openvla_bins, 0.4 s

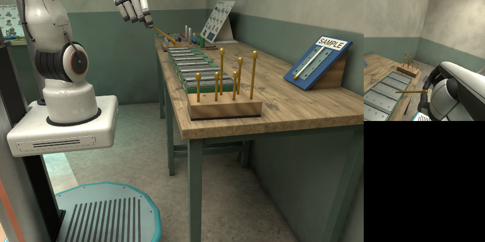R -109 -325 915, 38 89 26, 11 23 -97, 0, tips 24 52 154, 26 79 156, 9 64 89, -14 60 80, -31 59 72. Base. Camera 1118, -2 -90 -43

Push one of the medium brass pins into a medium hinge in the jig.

93 125 196 121 140 76 0 128 128 128 128 128 128 128 128 128 128 128 128 128 128 128 128 128 128
